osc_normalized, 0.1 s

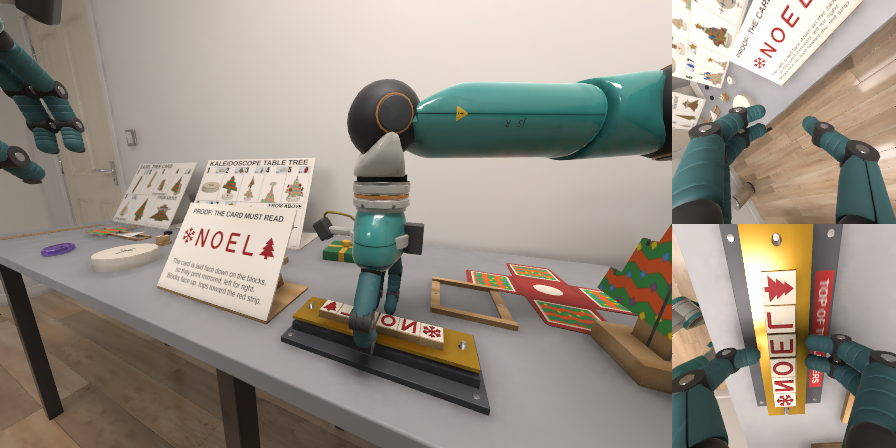R 419 -120 25, 2 -2 -100, 81 -59 3, 44, tips 0 -32 130, 12 29 131, -12 29 131. L 486 223 231, 55 -3 -84, -83 -13 -54, 40, tips 0 29 146, 12 -28 147, -12 -28 146. Base. Camera 189 -19 206, 96 -21 -21, -21 -98 0

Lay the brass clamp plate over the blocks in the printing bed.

[0.000, 0.000, -0.004, 0.000, 0.000, 0.000, 0.53, 0.000, 0.000, 0.000, 0.000, 0.000, 0.000, 0.000, 0.000, 0.000, 0.000, 0.000, 0.000, 0.000, 0.000, 0.000, 0.35, 0.000, 0.000, 0.000, 0.000, 0.000, 0.000, 0.000, 0.000, 0.000, 0.000, 0.000, 0.000]
